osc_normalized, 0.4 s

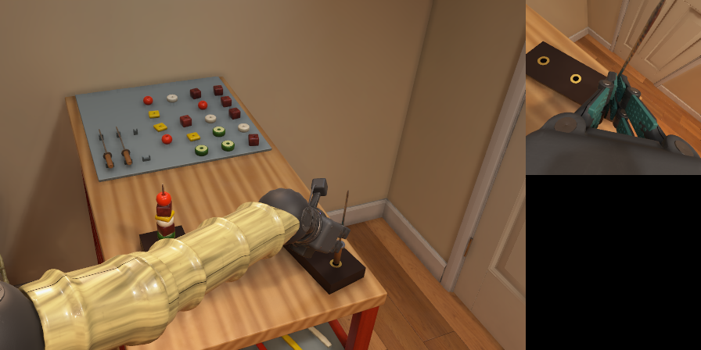R 785 -440 108, 69 29 -67, 40 -92 1, 3. Base. Camera 305 -1060 803, 37 72 -59, 90 -42 5

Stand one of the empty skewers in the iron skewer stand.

[0.000, -0.004, -0.059, 0.000, 0.000, 0.000, 1.00, 0.000, 0.000, 0.000]
